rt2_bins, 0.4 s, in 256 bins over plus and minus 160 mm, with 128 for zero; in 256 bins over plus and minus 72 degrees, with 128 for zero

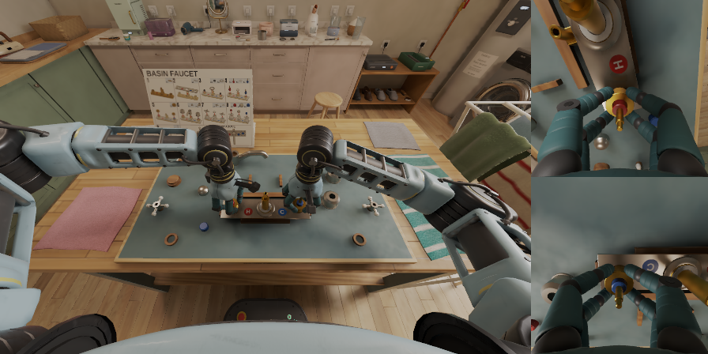R 396 -102 74, 0 0 -100, 1 100 0, 12, tips 19 -14 130, 19 14 130, -19 16 130, -19 -17 130. L 400 100 74, 0 0 -100, -96 29 0, 15, tips 19 16 130, 19 -15 130, -19 -15 131, -19 16 130. Base. Head 0 51. Camera 130 0 534, 63 0 -78, 0 -100 0

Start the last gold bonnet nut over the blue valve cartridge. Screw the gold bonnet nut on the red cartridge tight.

0 128 128 128 128 128 128 255 128 128 128 128 128 128 128 128 128 128 128 127 129 128 128 128 128 64 254 128 128 128 128 128 128 128 128 128 128 128 128 128 128 128 128 128
